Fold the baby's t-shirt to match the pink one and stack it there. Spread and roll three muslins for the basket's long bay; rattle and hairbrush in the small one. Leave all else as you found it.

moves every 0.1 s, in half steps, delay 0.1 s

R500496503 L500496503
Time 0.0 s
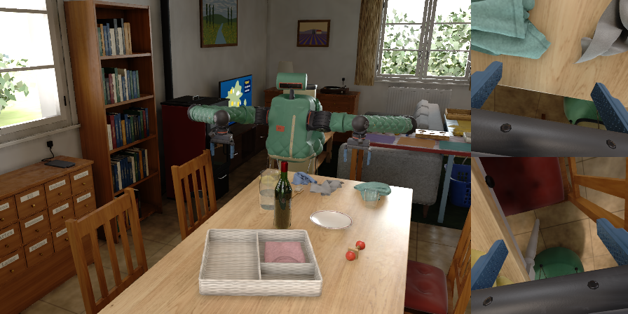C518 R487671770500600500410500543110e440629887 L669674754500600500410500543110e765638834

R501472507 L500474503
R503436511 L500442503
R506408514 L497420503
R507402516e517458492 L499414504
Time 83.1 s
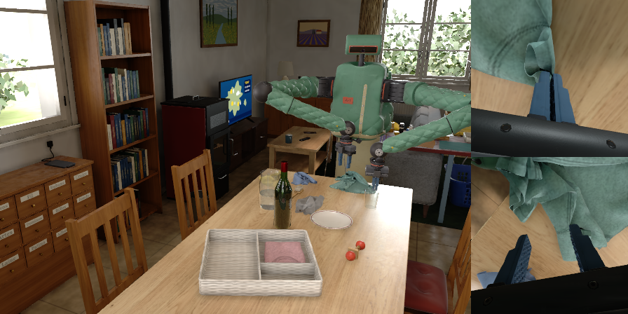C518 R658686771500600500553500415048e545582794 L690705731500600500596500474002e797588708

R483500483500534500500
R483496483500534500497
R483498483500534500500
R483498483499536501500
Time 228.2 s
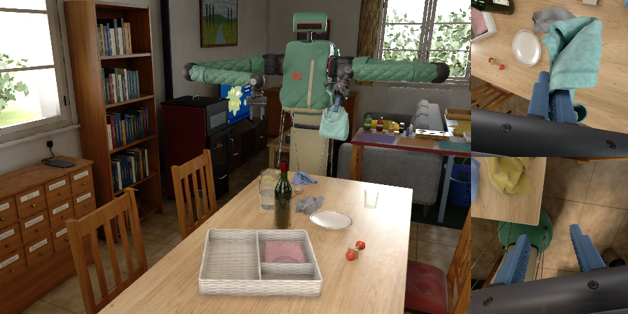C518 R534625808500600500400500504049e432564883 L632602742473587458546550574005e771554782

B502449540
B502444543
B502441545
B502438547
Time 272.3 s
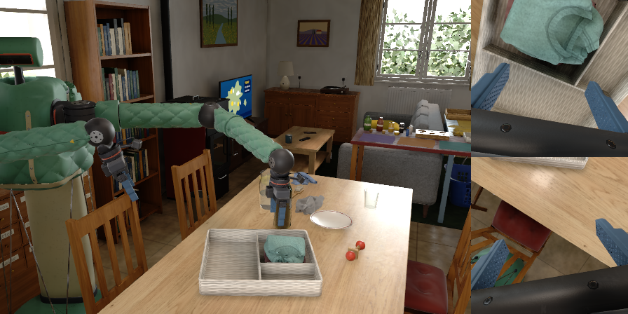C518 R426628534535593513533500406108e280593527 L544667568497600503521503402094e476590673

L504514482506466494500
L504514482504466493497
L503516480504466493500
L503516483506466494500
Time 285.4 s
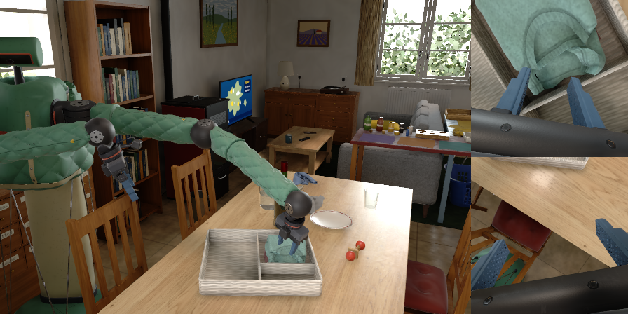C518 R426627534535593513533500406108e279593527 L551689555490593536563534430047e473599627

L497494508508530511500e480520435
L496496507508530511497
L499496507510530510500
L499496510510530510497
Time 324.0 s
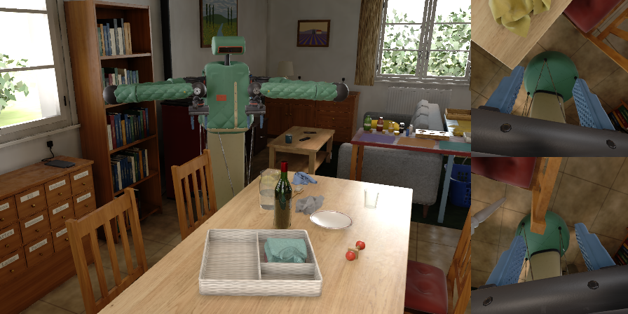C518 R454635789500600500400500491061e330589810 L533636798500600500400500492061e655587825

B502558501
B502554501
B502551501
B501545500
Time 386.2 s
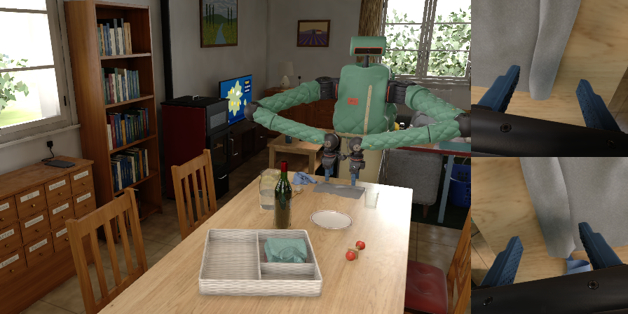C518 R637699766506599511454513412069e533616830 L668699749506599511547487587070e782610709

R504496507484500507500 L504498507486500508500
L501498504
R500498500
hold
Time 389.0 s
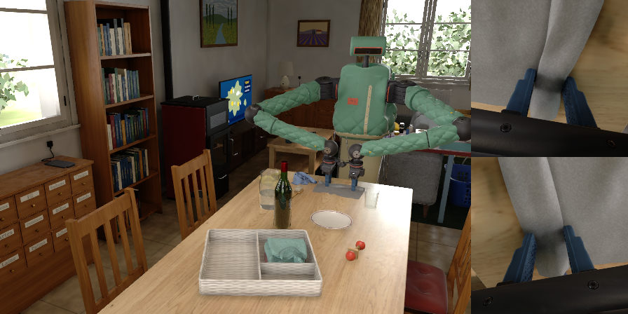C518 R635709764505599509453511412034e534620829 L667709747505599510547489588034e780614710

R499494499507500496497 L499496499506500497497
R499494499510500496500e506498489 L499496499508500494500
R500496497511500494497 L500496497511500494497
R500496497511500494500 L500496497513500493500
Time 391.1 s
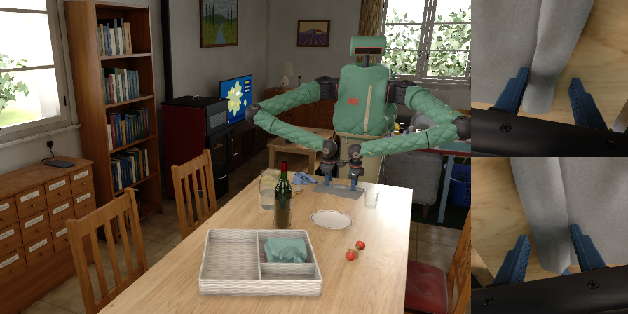C518 R636707764509598516454519413050e534619829 L668707747509598516546482587050e779613710

R497476500492500506500e499482496 L501476499492500506500
R499474499492500506500 L500474497492500506500
R499474499490500504500 L500474497492500503500
R496478496492500503495 L499476493492500503495
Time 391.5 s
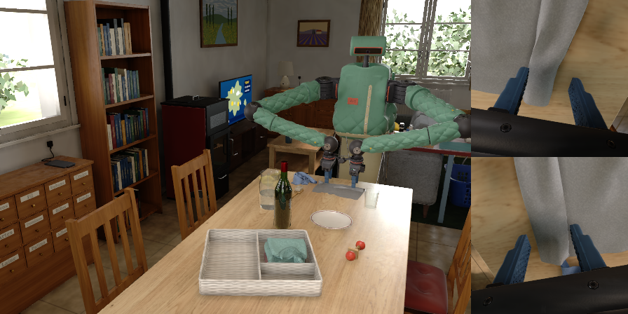C518 R635703764505599510453511412050e533615829 L668703747505599510547489588050e781611709

R482486473 L487486470494500503500
R470494450497500503490 L477496446497500503490e486494497
R462500439 L472502435e479494496
R462502436499500501485 L470502434499500501495
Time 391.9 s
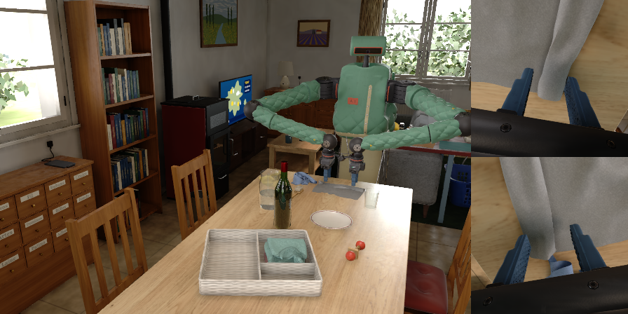C518 R632700759503600505453506412050e533614829 L665700741503600506547494588040e780608709

R462500439 L470500436497500500500
R462500439496500501494e511496480 L470498434496500501495
R463500441e513498479 L472498435
R468498445e513500479 L475500441
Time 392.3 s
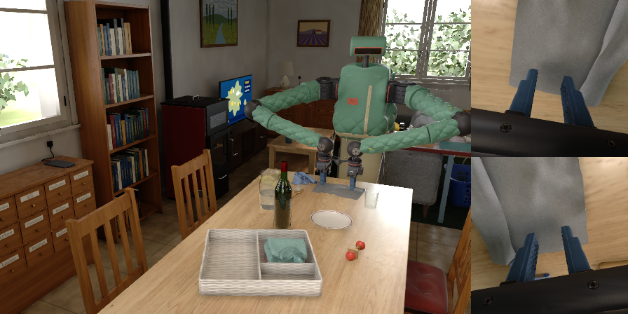C518 R623701745502600504453505412030e534612827 L658701726502600504547495588030e776607708

R480498466 L483500463
R494498489
hold
hold
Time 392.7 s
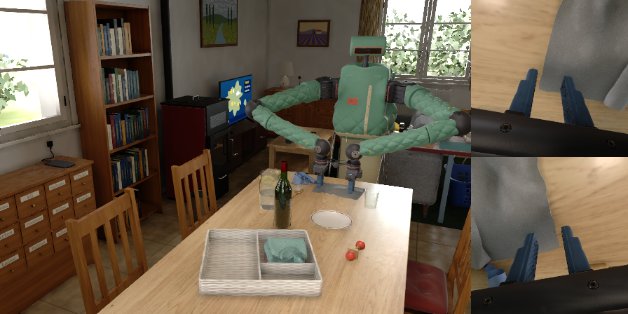C518 R618702737502600504453505412030e535612825 L654702717502600504547495588030e774607708

hold
hold
R499512501 L499512499
R497524500 L494524497
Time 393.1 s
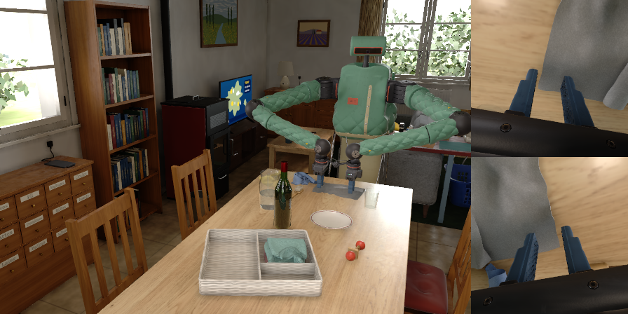C518 R618702737502600504453504412030e535611825 L655702718502600504547496588030e774607708

R496530501 L494530497
R496526501 L496526499
R499520501 L499520501
R501512501 L501512501
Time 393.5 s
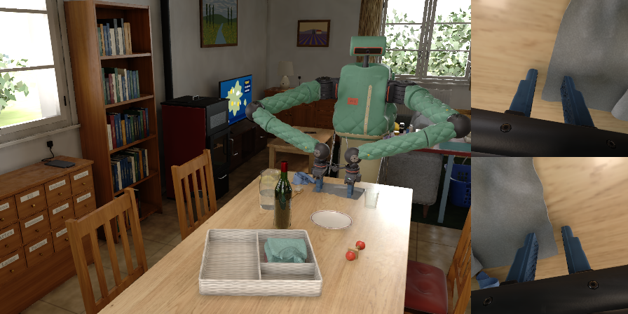C518 R617708737502600504453504412030e535615825 L653708717502600504547496588030e772611708

R501508501 L501508501
R501508501499500501496 L501508501499500501496
R503504503
R504500504500500500495 L501502504500500500496
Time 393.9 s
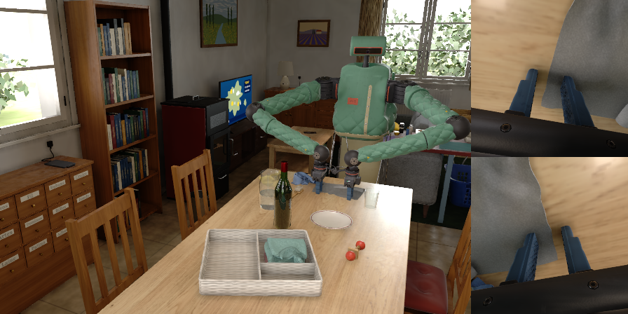C518 R617711737502600503453504412028e536616825 L653710717502600503547496588026e771613709

L503500506
R501500504501500499496 L503500506501500499496
R503500506 L503500506
R503500506500500500497 L503500506500500500496
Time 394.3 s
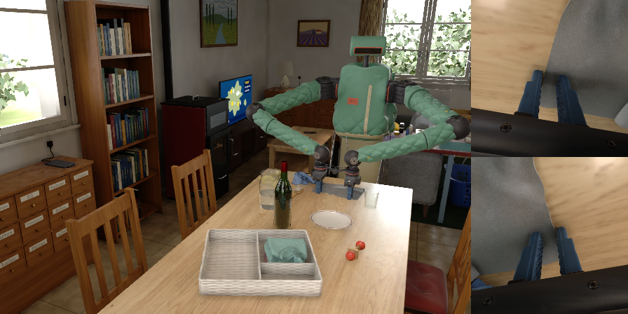C518 R617711737502600504453504412019e536616825 L653710717502600504547496588019e771613709

hold
R503500506500500500495 L504500504500500500497
hold
R504500504500500500497 L503500506500500500496e492504500
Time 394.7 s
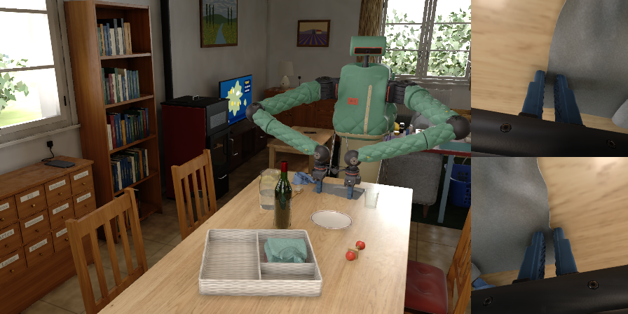C518 R618711738502600504453504412012e536616825 L654710718502600504547496588013e772613709

R504500504 Le492504500
R503500506501500499497 L503500506501500499497
hold
R501500504 L504502504
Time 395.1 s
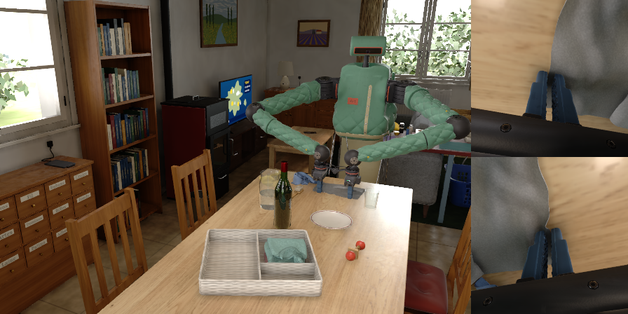C518 R618710738503600504453505412006e536617825 L654710718502600504547495588007e771612709

R503500506
L504502504
R501500504501502501495
hold
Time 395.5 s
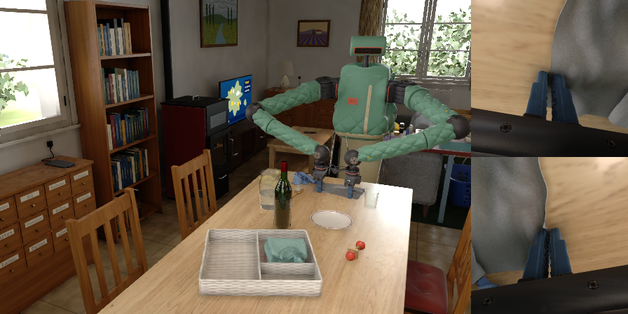C518 R619710739503600504453505412005e536617825 L654710719503600504547495588007e772612709

hold
hold
L503500503
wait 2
R499498499499500501510 L499500499499500501505
R497498494499500501514 L499500496499500501509
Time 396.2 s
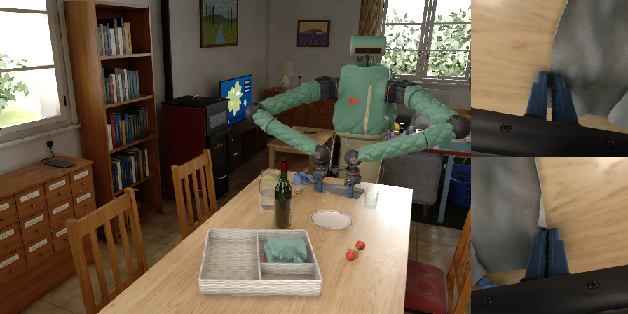C518 R619710739502600505453505412002e536617825 L654710719503600504547495588007e772612709

R496498493497500500500 L497500494499500501500
R497496494497500500505 L497496494499500501511
R499492499 L499492496
R501488499499500501504 L500490497499500501505
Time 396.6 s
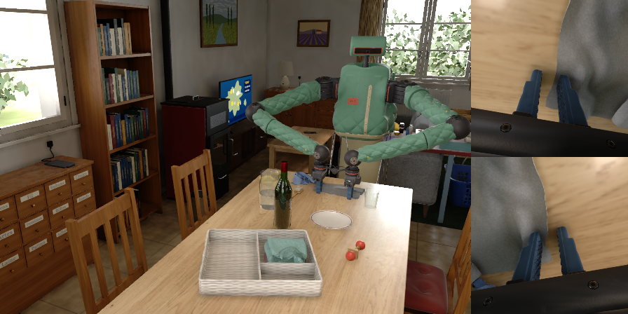C518 R618710737502600503453504412021e536617825 L653710717502600503547496588020e772612709

R501486499 L500488500
R501486499499500501505 L500486500497500500505
R500486500499500501500e503492492 L500486500497500500500
R499488499499500501500 L500488500499500501500
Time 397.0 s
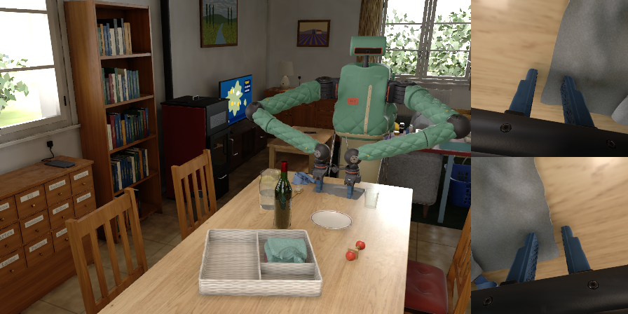C518 R618708737501600502453503412030e536616825 L653708717501600502547497588030e772611708

R500492500
hold
L501496501
hold
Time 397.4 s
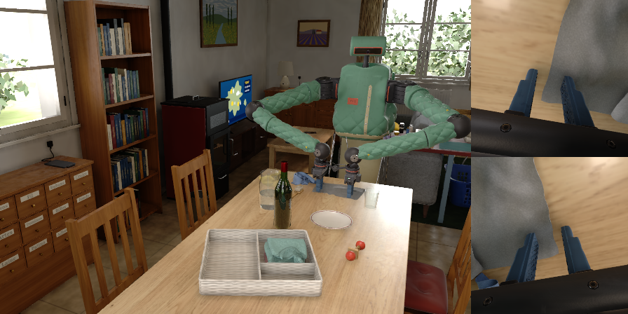C518 R617707737501600502453502412030e535614825 L653707717501600502547498588030e772611708

hold
hold
R501502501 L503502503500500500497
R501506504499500501496 L503506506500500500495
R503508506 L504510507e489506500
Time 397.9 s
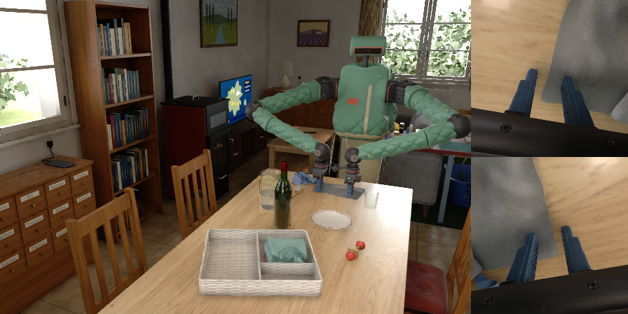C518 R617708737501600502453502412030e535614825 L653708717501600502547498588030e772611708

R503506503 L503508506
R501506501 L503504503499500501500
R501504501 L503506503
R501504501 L501506501
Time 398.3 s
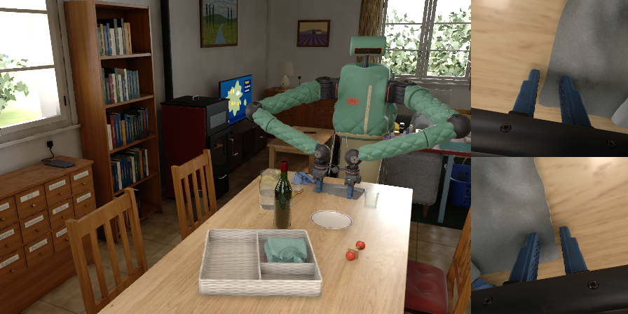C518 R618710737500600501453501412026e536615825 L654710718500600501547499588025e772611708

R501504501500500500497 L501504501500500500497
hold
L500500500500500500497
hold
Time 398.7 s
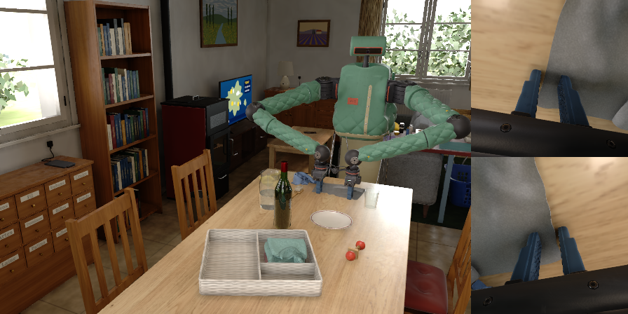C518 R618710737500600501453501412023e536616825 L654710718500600502547498588021e772612708

R500498500500500500495 L500500500500500500497
L500500500
R500498500500500500497 L501500499500500500497
R500498500 L501500499
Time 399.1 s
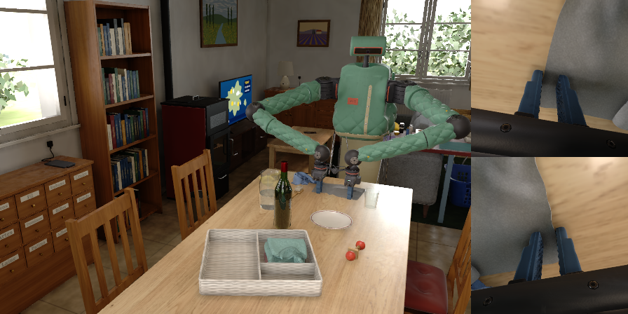C518 R617710737501600502453502412015e536616825 L653710717501600502547498588016e772612708

R500498500500500500496 L500500500500500500496
L500500500
R501498501500500500497 L501500501500500500496
hold
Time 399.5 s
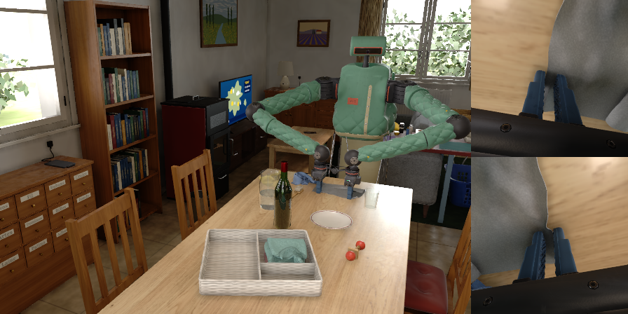C518 R617710737501600502453502412008e536616825 L653710717501600502547498588010e772612708

R501498501500500500497 L501500501500500500497
hold
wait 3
R500498500
R500498500501500499500
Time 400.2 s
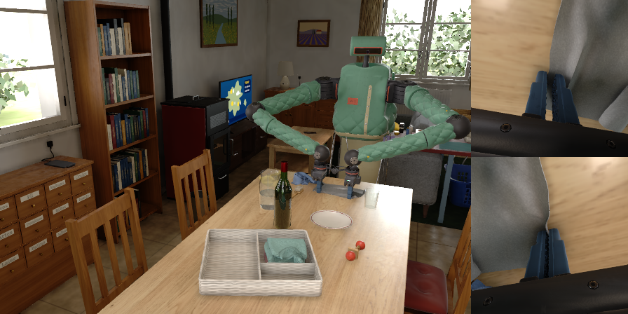C518 R617710737501600502453502412002e536616825 L653710717501600502547498588009e771612708

hold
L503500500
hold
L501500501
hold
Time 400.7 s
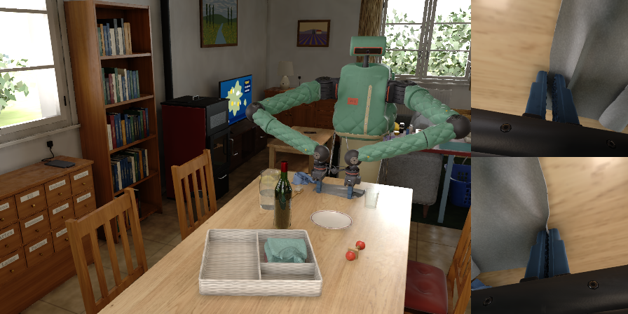C518 R617710737502600502453503412002e536616825 L653710717501600502547498588008e772612708

hold
L500498497500500500504
L499498496500500500510
L497498494
L497494494499500501506
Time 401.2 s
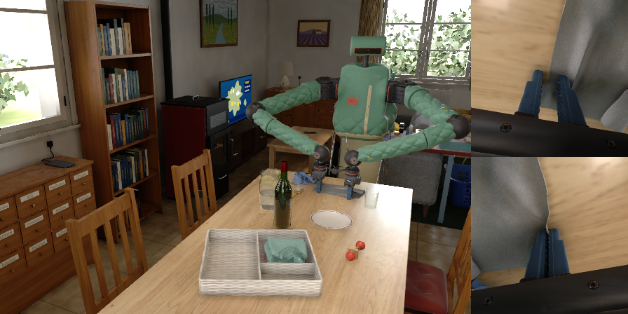C518 R617710737502600503453503412002e536616825 L653710716501600502547497588018e771612708

L500490500
L503488506499500501506
L504488507
L504490507499500499506
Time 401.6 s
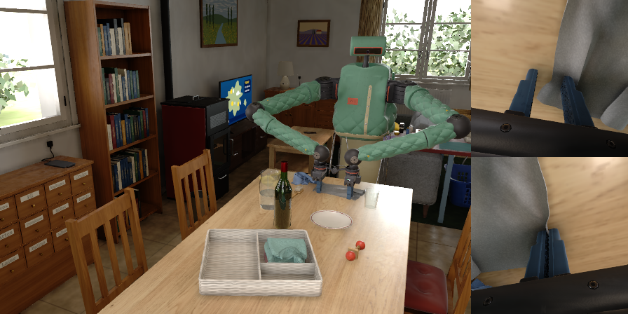C518 R617710737502600503453503412002e536616825 L653709716500600501547499588030e772611708

L504490507
L504490507499500501500
L503492506
hold
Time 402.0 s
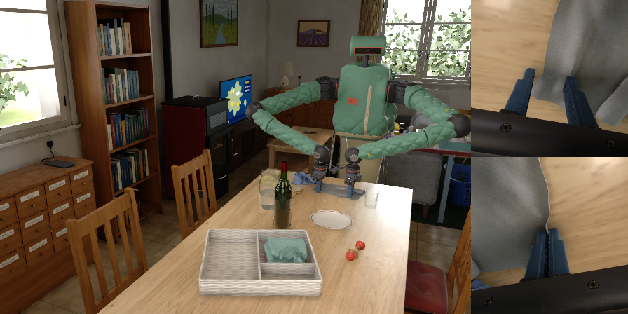C518 R617710737502600503453503412002e536616825 L653707717500600501547499588036e772610708

hold
L501498501
L501498501500500500497
L501502499
L499506496
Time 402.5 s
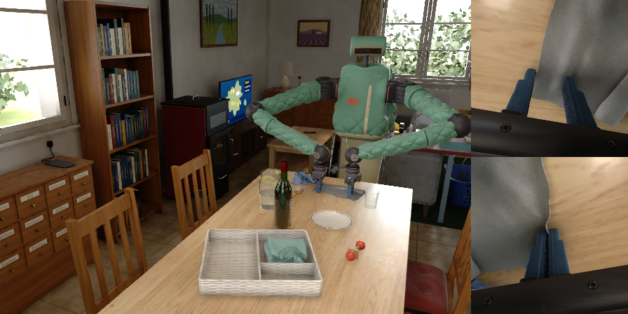C518 R617710737502600503453503412002e536616825 L653707717500600501547499588033e773610708

L497506494
L497506494
L499506499
L500504500
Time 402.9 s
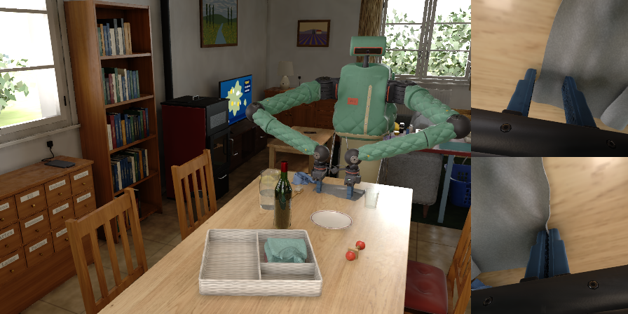C518 R617710737502600503453503412002e536616825 L653709716500600501547499588033e772611708

L501504501
L501504501
hold
L501500501500500500497
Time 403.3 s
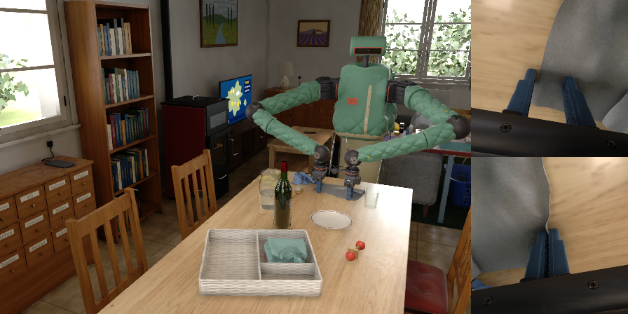C518 R617710737502600502453503412002e536616825 L653710716500600501547499588033e772612709

L501500501500500500495
hold
L501500501500500500497
hold
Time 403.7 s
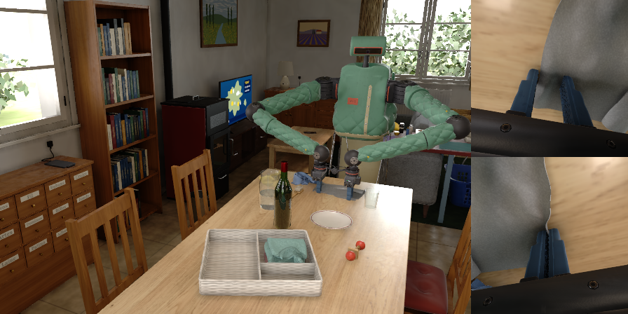C518 R617710737502600502453503412002e536616825 L653710716500600501547499588026e772612709

L501500501499500501497
hold
L501500501500500500497
hold
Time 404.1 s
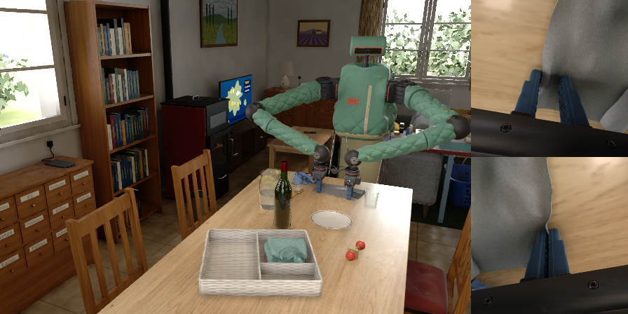C518 R617710737502600502453503412002e536616825 L653710716500600501547499588020e772612709

hold
hold
L500500500497500500496
hold
L501500501500500500497
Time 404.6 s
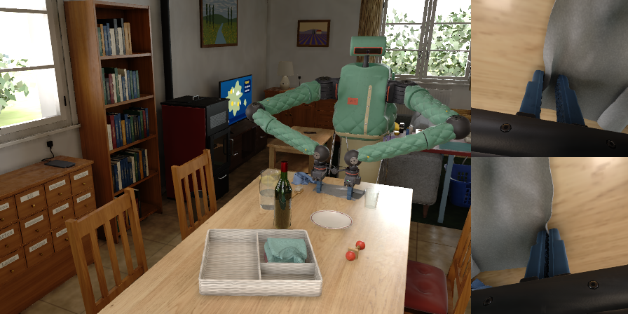C518 R617710737502600502453503412002e536616825 L653710716500600500547499588017e771612709

hold
L501500501500500500497
hold
L501500501500500500497
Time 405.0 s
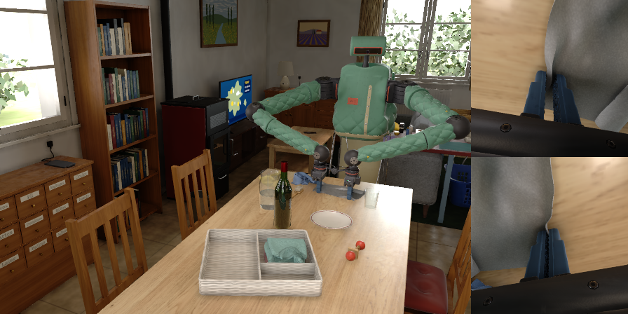C518 R617710737502600502453503412002e536616825 L653710716500600501547499588011e771612709

L503500503
L503500503499500501497
hold
L503500503500500500505
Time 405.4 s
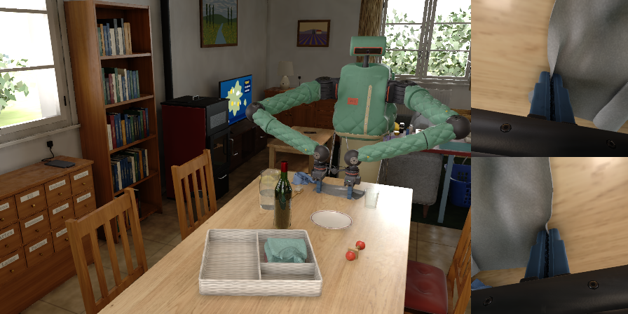C518 R617710737502600503453503412002e536616825 L653710716500600500547500588002e772612709

hold
L503500503500500500495
hold
hold
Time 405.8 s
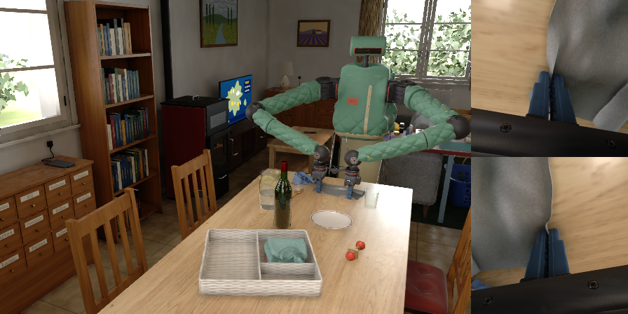C518 R617710737502600503453503412002e536616825 L653710716500600500547500588004e772612709

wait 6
L501498501
hold
hold
R501488501499500501500 L503488503
R501478501 L503480503501500499500
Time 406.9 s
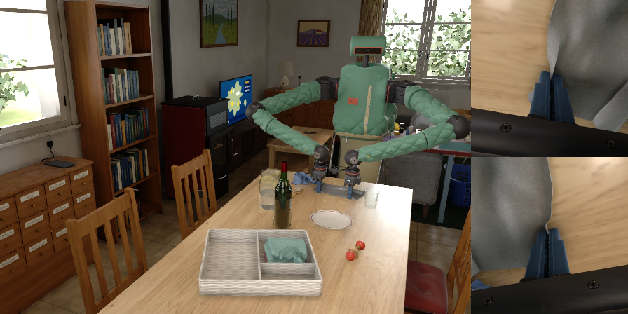C518 R617710737502600502453503412002e536616825 L653710716500600500547500588002e772612709

R501472501 L501474501e489488497
R501470501499500501500 L500470503
R503458503 L501456507
R504444507 L504444510
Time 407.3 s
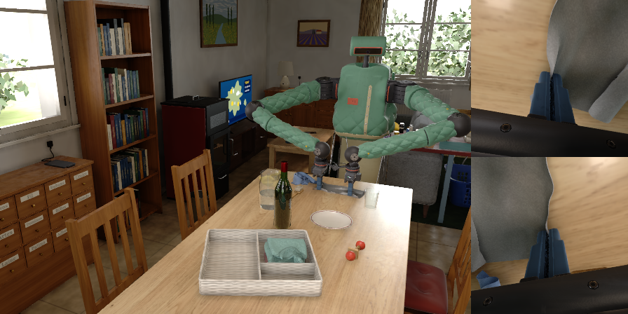C518 R617705737501600501453502412002e535614825 L653705717501600501547499588002e772609708

R506436508499500501500e496472499 L507436510
R506434508e496470499 L508436511499500501500
R506436508e496470499 L507436513
R504438507499498501500 L506436511
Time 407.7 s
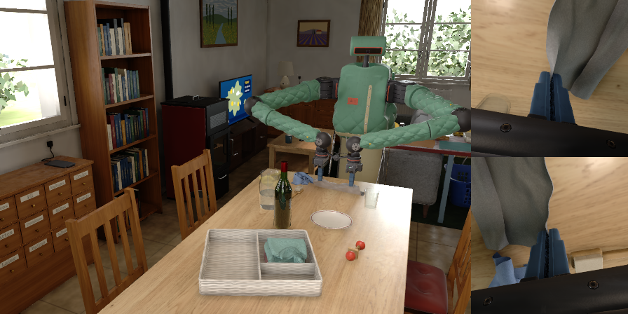C518 R618692738500600501453501412002e533607826 L654692718500600500547500588002e775603708

R504440501 L507442504
R506444497500498500500 L510444499500498500500e507472499
R508444494501496499500 L510446499500496500500e506476500
R508446494500496500500 L510444499500496500500e506478500
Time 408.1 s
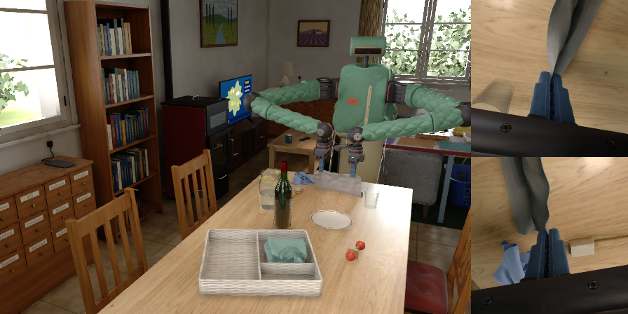C518 R619680738500600500454500411002e532601827 L656680719500600500546500589002e778596708

R508444494500496500500 L511446500500496500500
R508450497 L511448500500496500500
R507440493500496500500e506476489 L510440499500496500500
R507446496e506474486 L510446499
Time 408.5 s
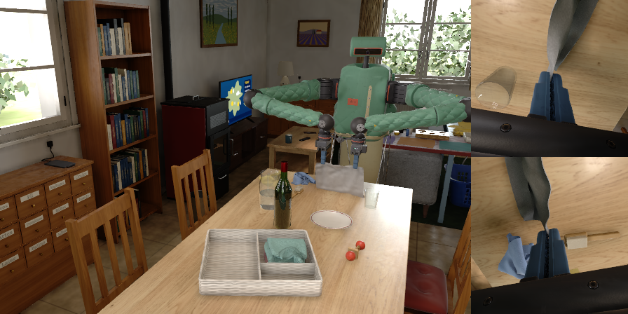C518 R620668736500600500456500410002e532596826 L658668718499600500543500590002e781591708

R504446496 L506446497
R501450499 L503452500
R499442496 L497442497
R499448499 L499448499e492476500
